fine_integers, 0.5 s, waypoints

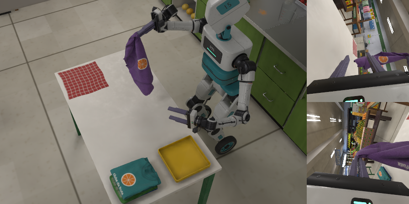R 616 -105 1374, 96 25 -14, -15 1 -99, 5. L 588 235 995, 57 -81 -15, 6 -14 99, 69. Base. Camera 1237 1258 2557, -29 -57 -77, -88 47 -1
61609,-10467,137435,-14040,11362,-9341,480,58845,23498,99453,16673,5030,4750,6881,0,0,0

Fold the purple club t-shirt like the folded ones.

61620,-9824,142868,-13452,10650,-9905,194,58706,23657,100062,16445,4326,4738,6872,5,1,3
